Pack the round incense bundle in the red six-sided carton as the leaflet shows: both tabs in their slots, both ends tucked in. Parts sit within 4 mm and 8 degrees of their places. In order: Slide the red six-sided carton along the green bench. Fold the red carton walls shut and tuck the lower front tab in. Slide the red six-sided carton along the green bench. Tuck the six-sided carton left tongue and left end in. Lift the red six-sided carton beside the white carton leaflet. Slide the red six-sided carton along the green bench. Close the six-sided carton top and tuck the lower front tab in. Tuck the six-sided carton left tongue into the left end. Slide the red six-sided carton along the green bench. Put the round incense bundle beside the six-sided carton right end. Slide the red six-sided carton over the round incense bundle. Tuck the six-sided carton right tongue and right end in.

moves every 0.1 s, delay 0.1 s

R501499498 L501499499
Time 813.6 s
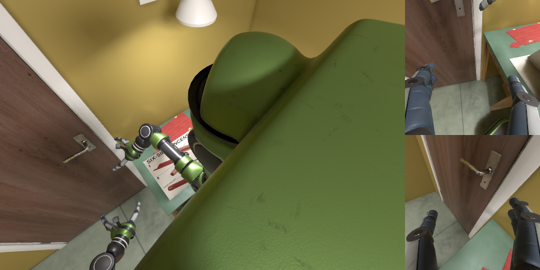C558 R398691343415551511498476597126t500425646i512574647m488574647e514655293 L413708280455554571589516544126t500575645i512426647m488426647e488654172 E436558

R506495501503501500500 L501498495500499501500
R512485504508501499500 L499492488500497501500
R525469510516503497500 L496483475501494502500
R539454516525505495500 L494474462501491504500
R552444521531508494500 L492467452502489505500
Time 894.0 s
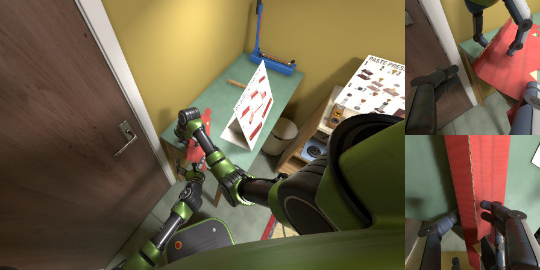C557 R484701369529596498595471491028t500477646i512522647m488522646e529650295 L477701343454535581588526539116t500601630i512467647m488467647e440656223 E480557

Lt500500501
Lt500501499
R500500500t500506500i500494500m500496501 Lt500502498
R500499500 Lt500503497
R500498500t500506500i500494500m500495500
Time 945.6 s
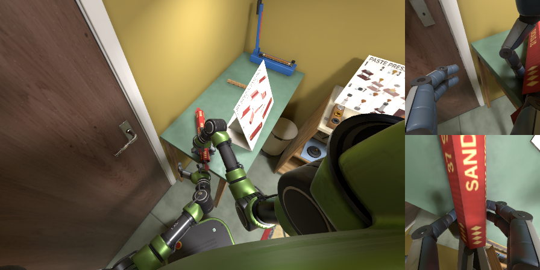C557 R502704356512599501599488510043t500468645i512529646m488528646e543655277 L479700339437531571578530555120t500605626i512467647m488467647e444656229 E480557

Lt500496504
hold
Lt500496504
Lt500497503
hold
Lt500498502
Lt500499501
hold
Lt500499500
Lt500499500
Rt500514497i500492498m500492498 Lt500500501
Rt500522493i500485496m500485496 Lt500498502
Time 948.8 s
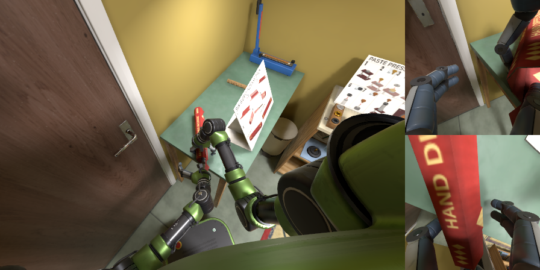C557 R502702356514599501599486506071t500455646i512543647m488543647e543655277 L479700339437531571578530555120t500604626i512467647m488467647e444656229 E480557

R499496500500500495500t500499500
R497494500500500492500
R494491500500500490500
R491487500501500486500
R488484500501500484500
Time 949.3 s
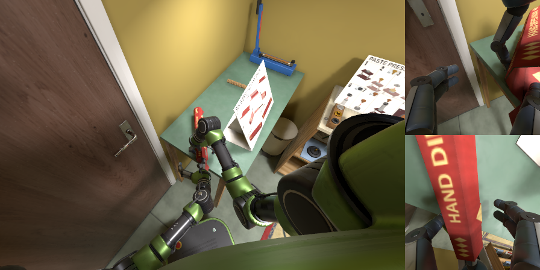C557 R501700356524597501597476505077t500452645i512546647m488546646e541655279 L479700339438531572578530555120t500604626i512467647m488467647e444656228 E480557

R487481500501500483500
R488480500501500482500
R490479500501500484500 Lt500495505
R492480500501500486500
R495483500500500490500
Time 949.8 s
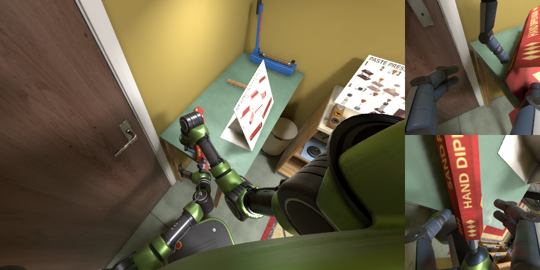C557 R497691356546589503589454505077t500452645i512546646m488546646e535653285 L480700339438531572578530555120t500604626i512467647m488467647e444656228 E480557

R497487500500500493500
R499492501
hold
R500499500
hold
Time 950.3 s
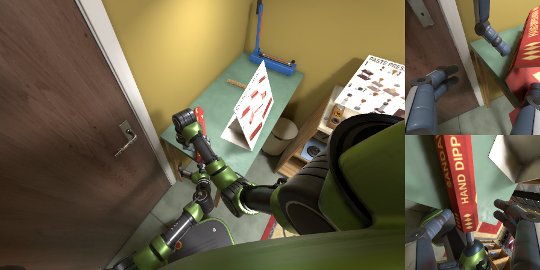C557 R496687356553585503585447505077t500452645i512546646m488546646e531652288 L480700339438531571578530555120t500604626i512467647m488467647e444656228 E480557

Lt500495504
hold
hold
Lt500494506
Lt500493507
R501498500 Lt500490509
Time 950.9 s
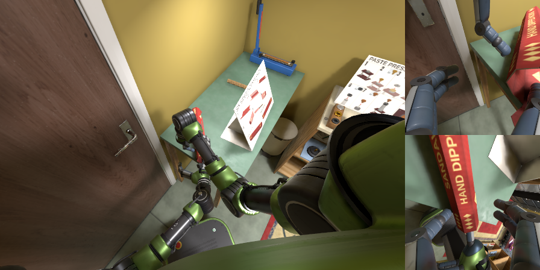C557 R496687356553585503585447505077t500452645i512546647m488546646e531652288 L480700339437531571578530555120t500605625i512467647m488467647e444656228 E480557

R503496500 Lt500488510
R506493500500499501500 Lt500489509
R509492500500498501500 Lt500491508
R513494500499498503500
R515497501499499506500 Lt500490508
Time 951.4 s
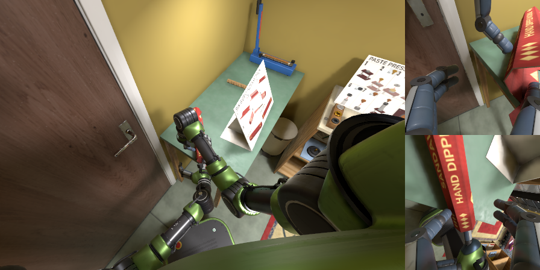C557 R498685355552585504585448506077t500452645i512546647m488546646e532652287 L480700339438531572578530555118t500603628i512467647m488467647e444656228 E480557

R517500501499500509500 Lt500492507
R517502501499500512500 Lt500493506
R517504501499500514500 Lt500494505
R517505502499500515500 Lt500495504
R516507501499500515500t500501500 Lt500496504
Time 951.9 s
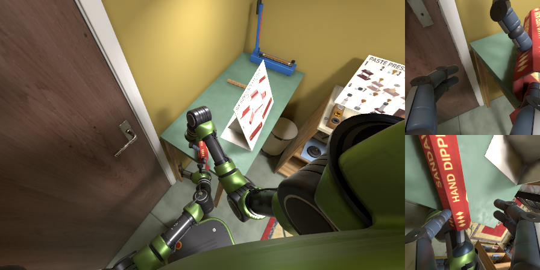C557 R504685356540592503591460507077t500452645i512546646m488546646e537654284 L480700339438531572578530555119t500603627i512467647m488467647e444656228 E480557

R515508502499500516500 Lt500495505
R513510501499500516500 Lt500492508
R512511501499500516500 Lt500490509
R510512501499500515500t500501500 Lt500491508
R508513501499500515500 Lt500494506
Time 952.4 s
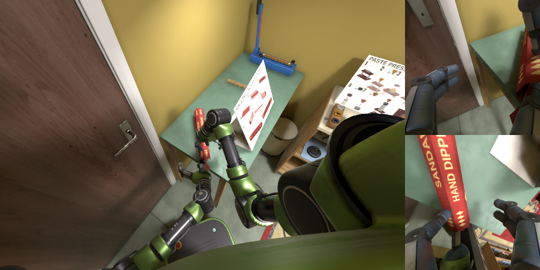C557 R510688356518598502598482507077t500452645i512546646m488546646e543655279 L480700339438531572578530555118t500603627i512467647m488467647e444656229 E480557

R506513501499500512500 Lt500496504
R503511501499500509500 Lt500499501
Lt500501499
R500505500 Lt500502498
Lt500502498
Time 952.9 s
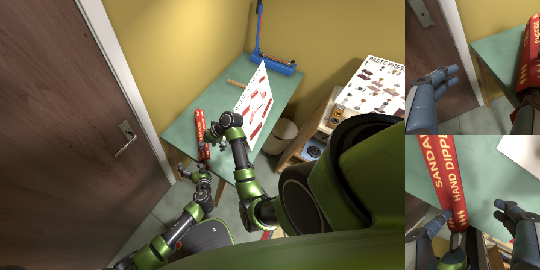C557 R512692357501600501600499508076t500453645i512546646m488546646e545655276 L479700339437531571578530555120t500604626i512467647m488467647e444656229 E480557

Rt500500501
Lt500499501
Lt500497503
Rt500499500 Lt500495505
Lt500493507
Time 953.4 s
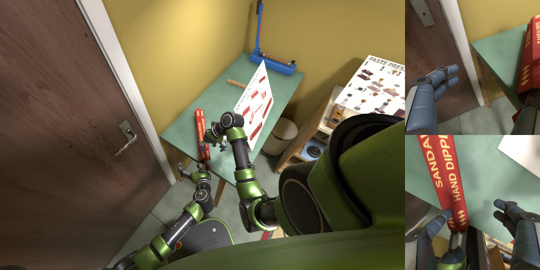C557 R512692357500600501600500507076t500453646i512546646m488546646e545655275 L479700339437531571577530556121t500606625i512467647m488467647e444656229 E480557

R500505500499500501500 Lt500492508
R501507500499500505500
R501509500498500508500
R501510500498500510500 Lt500495505
R501511501498500511500 Lt500497503
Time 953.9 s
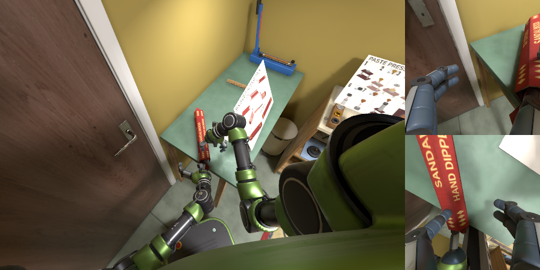C557 R512693357495600500600505507077t500452645i512546646m488546646e546655275 L480700339437531571578530555119t500603627i512467647m488467647e444656229 E480557

R501511501498500512500 Lt500498502
R500510501498500510500 Lt500500501
Lt500501500
Lt500501499
R499504500 Lt500501499
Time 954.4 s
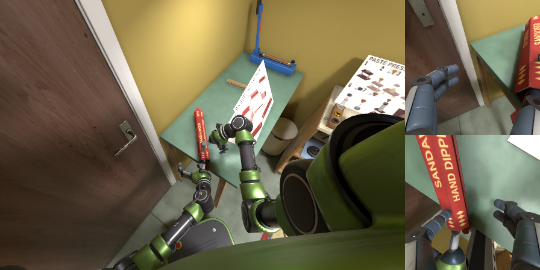C557 R512696357479598498597521507077t500452645i512546646m488546646e546656274 L479700339437531571578530555120t500604626i512467647m488467647e444656229 E480557

hold
Lt500499501
Lt500497503
Rt500501501 Lt500496504
R500504500500499499500 Lt500495505
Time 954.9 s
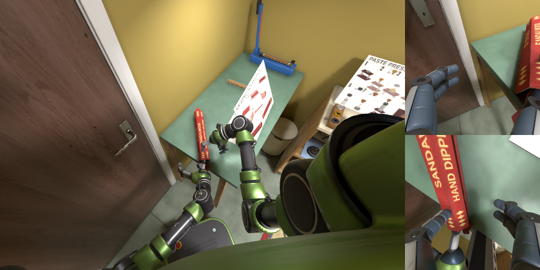C557 R512696357478598498597522507077t500452645i512546646m488546646e547656274 L479700339437531571577530556121t500605625i512467647m488467647e444656229 E480557

R500506500499499502500 Lt500494506
R500508500499499505500 Lt500494506
R499510500498500508500
R499510500499500508500t500501500
R499508500499500505500
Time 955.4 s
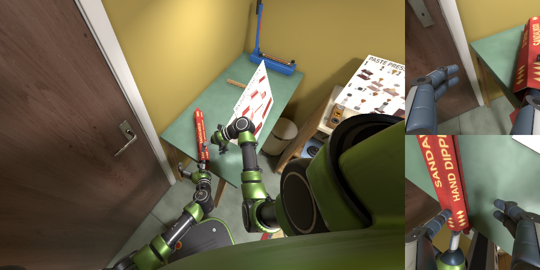C557 R512697357471596497595529507077t500452646i512546646m488546646e547656274 L479700339437531571578530555119t500603627i512467647m488467647e444656229 E480557

Lt500496504
Lt500497503
Lt500497502
Lt500498502
Rt500502500 Lt500498502
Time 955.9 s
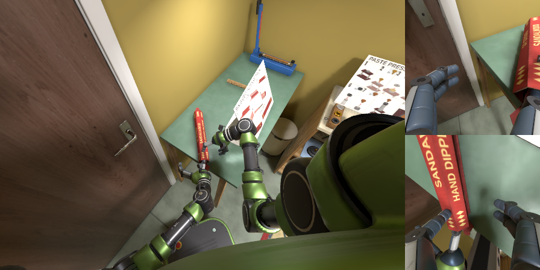C557 R512698357467594497594534507077t500452646i512546646m488546646e547656274 L479700339437531571578530555120t500604626i512467647m488467647e444656229 E480557

hold
hold
R499505500 Lt500496504
Lt500495505
R500506501
R500506501 Lt500495505
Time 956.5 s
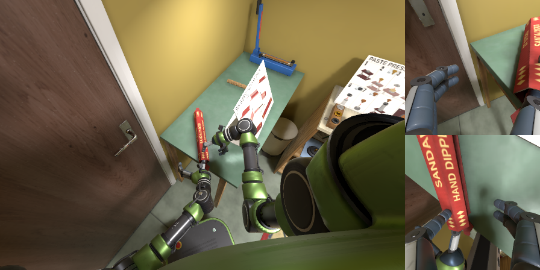C557 R512698357467594497594534507077t500453645i512546646m488546646e547656274 L479700339437531571578530555120t500604626i512467647m488467647e444656229 E480557

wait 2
R499505500
Lt500496504
R499505500499500498500t500503501
Lt500496503
Lt500497503
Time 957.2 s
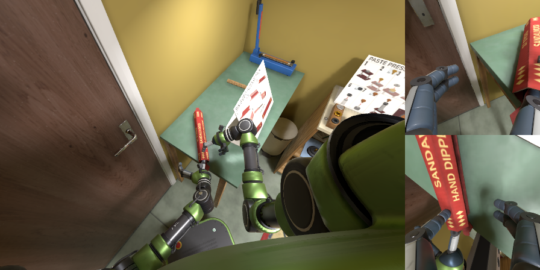C557 R512699357466594497594534507078t500451645i512546646m488546646e547656274 L479700339437531571578530555119t500604627i512467647m488467647e444656229 E480557

hold
Rt500504501
R498506500
R498507500
Lt500495505
R498504500500500496500t500504500
R498500500500500493500
R498495500500500490500t500505500
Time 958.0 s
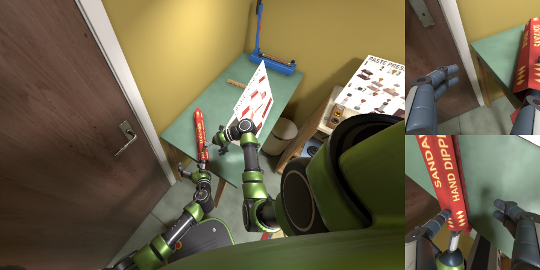C557 R512699357465594497594535507078t500451646i512546646m488546646e547656274 L479700339437531571577530555119t500604626i512467647m488467647e444656229 E480557

R498492500501500489500
R498491500501500491500
Lt500496504
R499497501500500497500t500498500
Rt500497500 Lt500496503
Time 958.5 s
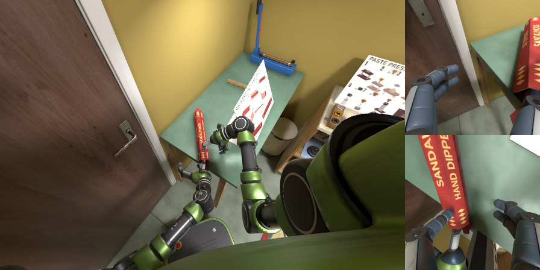C557 R512696356476597498597524507073t500456646i512546646m488546646e547656273 L480700339437531571578530555119t500604627i512467647m488467647e444656229 E480557

Rt500497500
Rt500498500 Lt500496503
hold
Lt500496505
Rt500504500i500496500m500495500 L494511498t500492508
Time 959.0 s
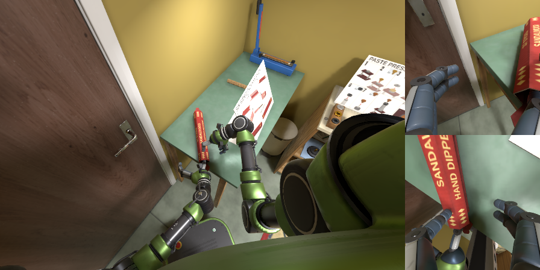C557 R512696356477597498597523507076t500453646i512546646m488546646e547656274 L479700339437531571578530555120t500604625i512467647m488467647e444656229 E480557

Rt500505500i500495500 L497503498t500490509
R499500501i500495500m500494500 L499494499t500485512
R496500502502499501500t500505500i500495500m500495500 L500489499t500487511
R492499504504499501500t500505500i500495500m500495500 L501486498t500492507
R487499507507499503500i500497500m500497500 L504486489t500502499
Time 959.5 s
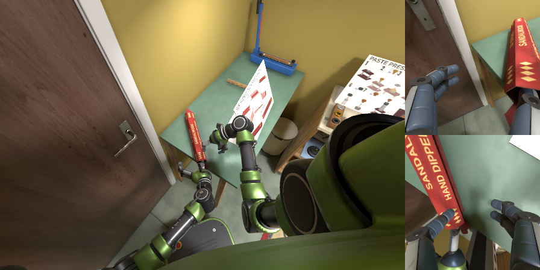C557 R512696356477597498597523507064t500459646i512540646m488540646e547655273 L479698338435531569575537555108t500593636i512467647m488467647e444656228 E480557

R482499509510499504500t500511498i500491499m500491499 L505488478t500512490
R479502512512500506500t500503499i500497500m500497500 L505491470t500515486
R479505513512501507500t500498500i500500501m500501500 L504491466t500515486
R480510514511502509500t500493502i500503501 L504490463
R482513514510502510500t500493502i500502500 L505489459
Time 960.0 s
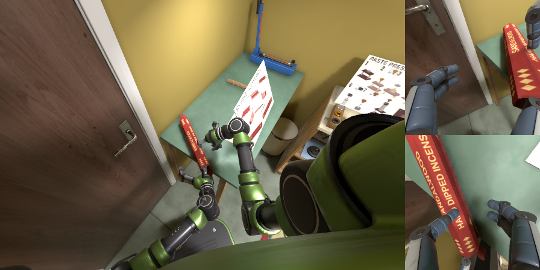C557 R505696362470595512595529511052t500467644i512536647m488535646e547656272 L481694329433529568573540555119t500603627i512467647m488467647e442656226 E480557

R486515512508502508500t500492502 L507487456
R491511510506502506500t500498500 L505489457t500501499
R495506505m500500501 L503491468t500496505
R497502502502501502500t500502499
hold
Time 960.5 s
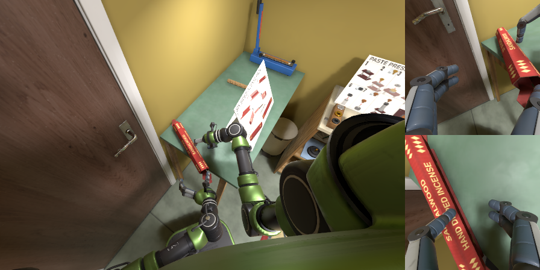C557 R500700366461590521592537512059t500461646i512537647m488537647e547656271 L483689313434530569574540554123t500607623i512467647m488467647e434655222 E480557

L500500498t500498503
hold
hold
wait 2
R500499497
R500498497
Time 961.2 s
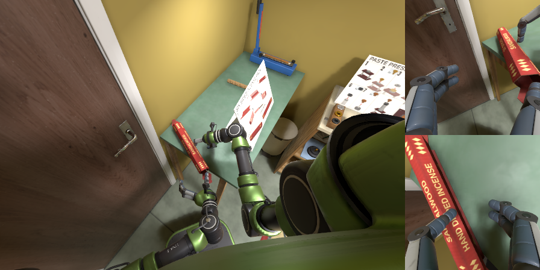C557 R500700366461590521592537512058t500462645i512537647m488537647e547656271 L483689312434530569574540554120t500604626i512467647m488467647e433655221 E480557

hold
hold
hold
Rt500496500i500504500m500504500 L499493490t500482514
R500499499 L498486481t500459519
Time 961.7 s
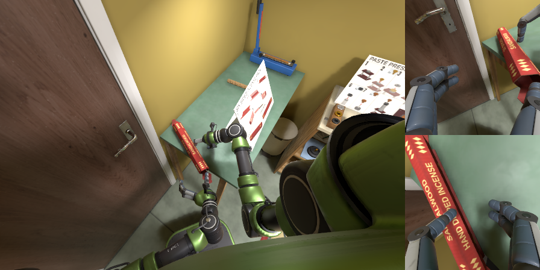C557 R500700366461590521592537512058t500462645i512537647m488537647e547656270 L483689312434530569574540554119t500603627i512467647m488467647e434655221 E480557

R501495499 L495480469497501502500
R502490498500499500500 L492482464493503504500
R501483494500496500500 L488505474484508509500t500486501
R499478488500492500500 L486533489475513512500t500487500
R497479481500487500500 L487555500469518513500t500488500
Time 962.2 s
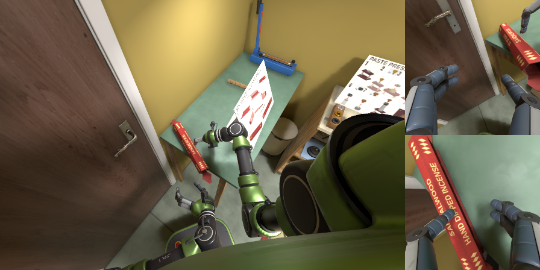C557 R500697365460590520592537514065t500458645i512541647m488540647e547656270 L481686302436533569574550545076t500560646i512467647m488467647e426654219 E480557

R495482475500484500500 L490566503466522510500t500488500
R494488470500481500500 L495568500468525504500t500488500
R493493468500480501500 L500567498470527497500t500488500
R491500470500481501500 L505561496475527491500t500488500
R488507474499483500500 L510553496480527485500t500498500i500503500m500502500
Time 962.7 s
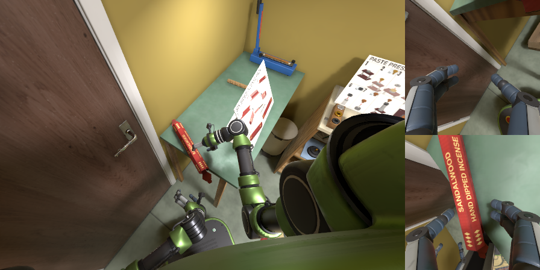C557 R498691354457589511586537535065t500458645i512541647m488540647e547656269 L478713302454558567575566493057t500541645i512467647m488467647e425653213 E480557

R486516482499488500500 L514542497487524480500t500491498i500509498m500508498
R486522491 L516532501494521476500t500498500i500501500m500500499
R490520497 L514519507502516474500t500497500i500497500m500497500
R493514499 L510508513508512473500
R496508499 L502496519515507473500
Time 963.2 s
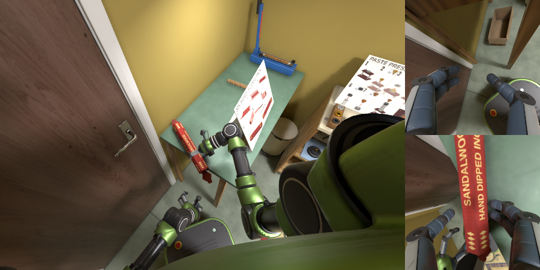C557 R493698349456589504580538546065t500458645i512541647m488540647e547656270 L485729303495574567583540461049t500535645i512469646m488469646e428652205 E480557

R497506499 L493488524520501474500
R498504499 L479481529525495478500
L465476532528489482500
L450473530529483487500
L441474526528479492500
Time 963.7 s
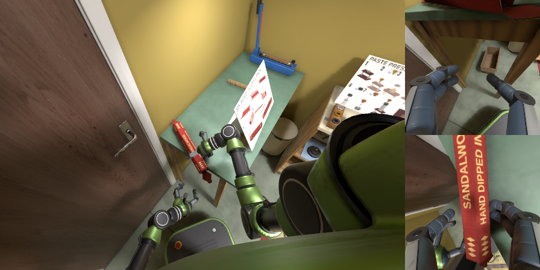C557 R492700349455589504580538546065t500458645i512541647m488540647e547656270 L479723315514549586594521473050t500534645i512467646m488467646e436651198 E480557

L444479518523480496500
L455486511517483499500
L472491505510489500500
hold
hold
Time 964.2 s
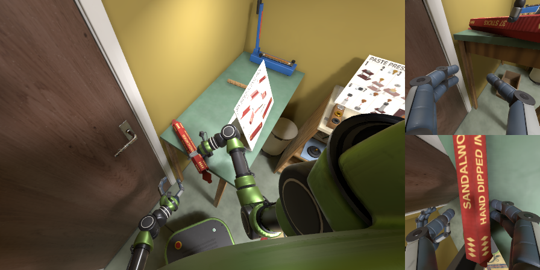C557 R492700349455589504580538546065t500458645i512541647m488540647e547656270 L459715321494525597598520501050t500534645i512467646m488467646e442650195 E480557

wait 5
L501499500
hold
hold
hold
R501499500t500504500i500496500m500496500
R502500501t500512500i500488500m500488500
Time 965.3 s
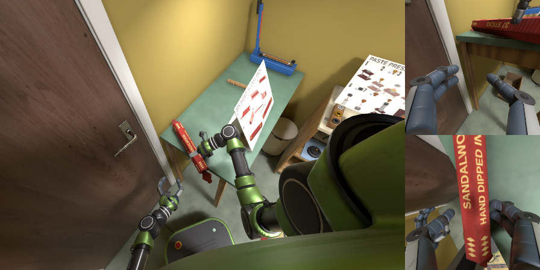C557 R492700349455589504580538546065t500458645i512541647m488540647e547656270 L459715321493524597598520502050t500534645i512467646m488467646e442650195 E480557

Rt500512500i500488500m500488500
Rt500501500i500499500m500499500
Rt500504499i500497499m500497499
Rt500507499i500495499m500495499
Rt500509499i500493499m500493499
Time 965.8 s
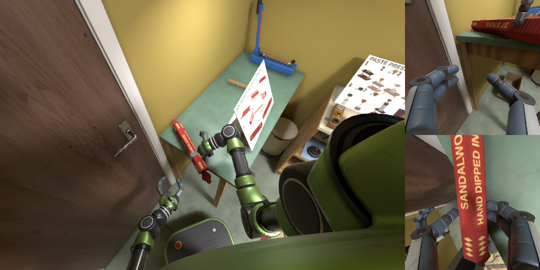C557 R492700349455589504580538546047t500468645i512532646m488532647e546656270 L459715321493524597598520502050t500534645i512467646m488467646e442650195 E480557

hold
Ri500493499m500493499
hold
Ri500494499
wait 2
R500499499500502500500
R500499500500505500500
R499499501500509500500
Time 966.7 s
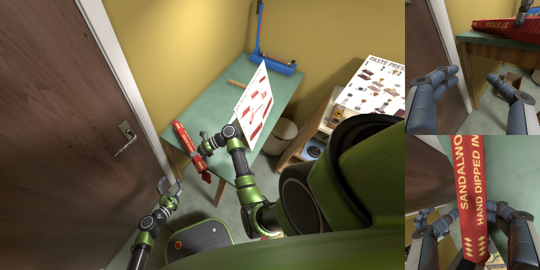C557 R492700349456589505581538545045t500469645i512531646m488530647e547656270 L459715321493524597598520502050t500534645i512467646m488467646e442650195 E480557

R499499502500514500500
R497499504500520500500
R496499506501525500500
R495499508501528500500
R495499510501530500500
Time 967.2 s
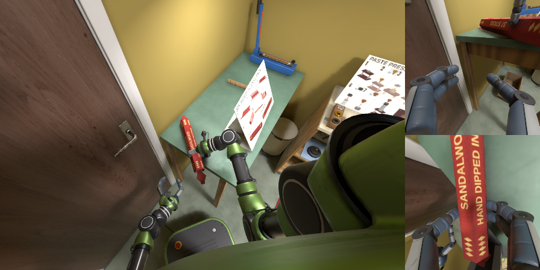C557 R491700352458590515590538524045t500469645i512531646m488530647e548656264 L459715321493524597598520502050t500534645i512467646m488467646e442650195 E480557

R495500513500532500500
R494499515500533500500
R494500518501533500500
R494499519501532500500 L501500500
R494500521501531500500 L503500503
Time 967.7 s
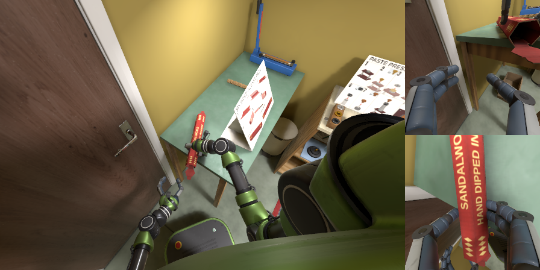C557 R489700358470590531591537482045t500469645i512531646m488530647e550655257 L459715322493524597598520502050t500534645i512467646m488467646e442650196 E480557

R495500521501530501500 L506500507
R495499520501526501500 L509499512
R496499517501522501500 L512500517
R497499513501516500500 L514499520
R498499509501511500500 L515499521
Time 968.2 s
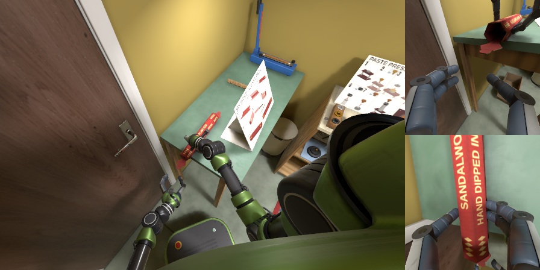C557 R487700367484590541578537449045t500469645i512531646m488530647e551655259 L462715326493524597598520502050t500534645i512467646m488467646e441651199 E480557

L514499518
L512499515
L508500510
L506499507
hold
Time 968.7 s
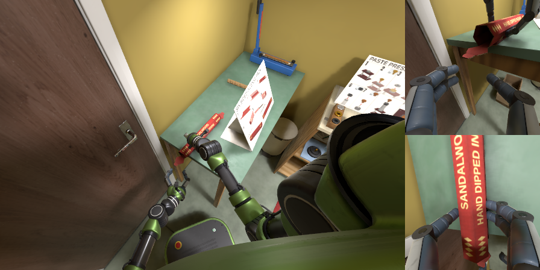C557 R487700369486590542574538444045t500469645i512531646m488530647e550656260 L467715333493524597598520502050t500534645i512467646m488467646e440653205 E480557

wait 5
R501500500
hold
hold
R501499499
hold
